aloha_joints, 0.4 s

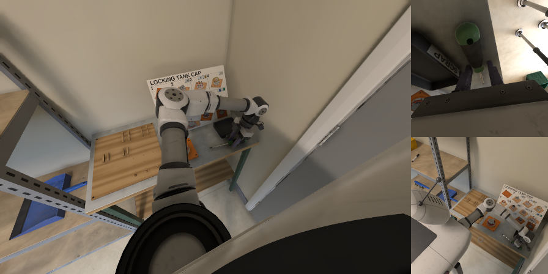R joints 7 100 107 93 80 95 0, 588 -343 826, 5 37 -93, -99 13 0, 34. Torso joints 601. Base. Camera 240 -32 1388, 59 -27 -76, -41 -91 0
[0.127, 1.745, 1.863, 1.630, 1.404, 1.658, -0.005, 0.31, 0.601, 0.000, 0.000, 0.000]

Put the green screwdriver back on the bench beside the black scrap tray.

[0.121, 1.768, 1.843, 1.635, 1.383, 1.677, -0.001, 0.31, 0.601, 0.000, 0.000, 0.000]
